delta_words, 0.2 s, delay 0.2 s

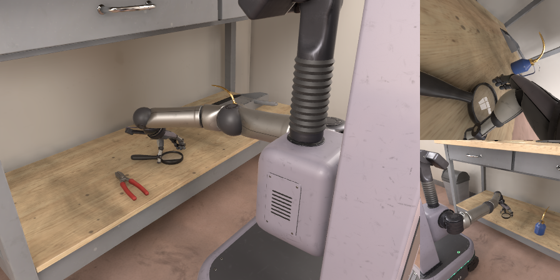R -156 576 1087, 11 99 -5, 52 -1 85, 81, tips 13 -19 98, 18 97 100, 4 98 100, -11 99 97. Camera 592, -1 43 90, 100 2 0

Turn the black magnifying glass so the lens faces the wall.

R right 0 close 4t500511506i500483505m500483506r500482505
